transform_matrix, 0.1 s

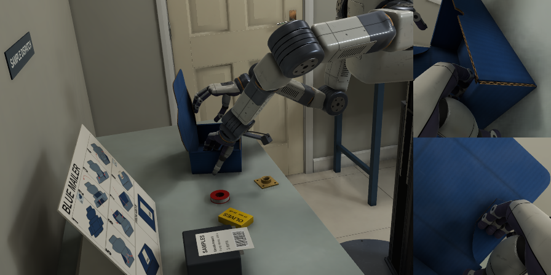R 591 -68 932, 55 6 -83, 82 13 55, 62, tips 15 8 124, 22 86 125, 4 85 126, -12 86 122, -27 88 109. L 570 106 821, 46 2 -89, -2 100 1, 57, tips 15 -11 125, 21 -83 126, 4 -83 125, -13 -83 122, -27 -86 109. Base. Camera 514 1348 1440, 6 -92 -39, -100 -2 -9
right matrix: -0.140 0.824 0.549 0.591 0.990 0.130 0.056 -0.068 -0.025 0.551 -0.834 0.932; gripper: 0.062; thumb: 0.015 0.008 0.124; index: 0.022 0.086 0.125; middle: 0.004 0.085 0.126; ring: -0.012 0.086 0.122; little: -0.027 0.088 0.109
left matrix: -0.888 -0.024 0.459 0.570 -0.016 1.000 0.022 0.106 -0.459 0.012 -0.888 0.821; gripper: 0.057; thumb: 0.015 -0.011 0.125; index: 0.021 -0.083 0.126; middle: 0.004 -0.083 0.125; ring: -0.013 -0.083 0.122; little: -0.027 -0.086 0.109
base: 0.000 0.000 0.000

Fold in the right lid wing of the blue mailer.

right matrix: -0.079 0.839 0.539 0.604 0.997 0.075 0.030 -0.066 -0.015 0.539 -0.842 0.929; gripper: 0.063; index: 0.022 0.088 0.125; middle: 0.004 0.085 0.125
left matrix: -0.893 -0.025 0.450 0.570 -0.003 0.999 0.050 0.106 -0.450 0.043 -0.892 0.807; gripper: 0.064; index: 0.025 -0.095 0.125; ring: -0.013 -0.084 0.122; little: -0.028 -0.085 0.109
